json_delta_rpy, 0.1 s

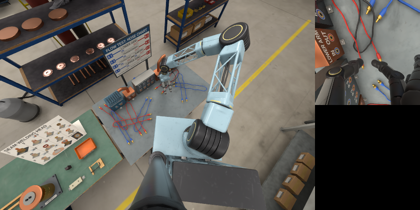R 645 213 112, 4 3 -100, -87 -49 -5, 22, tips 0 -24 176, 30 124 157, 0 21 178, -30 124 157. Base. Head 5 68. Camera -3 208 1057, 38 4 -92, 10 -100 0

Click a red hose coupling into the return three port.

{"arm": {"position": {"x": -3.8, "y": 15.1, "z": -6.0}, "rotation": {"roll": 0.5, "pitch": -0.6, "yaw": 3.0}}}
